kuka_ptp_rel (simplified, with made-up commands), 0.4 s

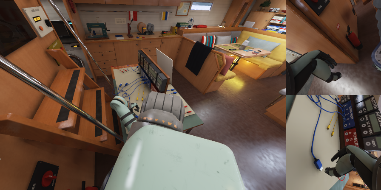R joints -1 -4 32 118 10 -148 101, 178 -464 891, -41 9 -91, -22 -98 0, 14, tips 13 21 105, 12 58 105, 6 36 62. L joints -26 32 -26 73 15 2 10, 135 341 608, 0 -1 -100, -99 17 -1, 22, tips 12 -22 104, 18 -57 105, 4 -57 105. Torso joints 351. Base. Head -73 44. Camera 31 -78 1485, 19 -69 -70, -96 -29 3

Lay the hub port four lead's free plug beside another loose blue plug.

R: PTP_REL {A1 -0.65, A2 0.53, A3 -0.80, A4 -2.83, A5 2.29, A6 -1.09, A7 5.92}
R: GRIP(13.6)
L: GRIP(22.9)
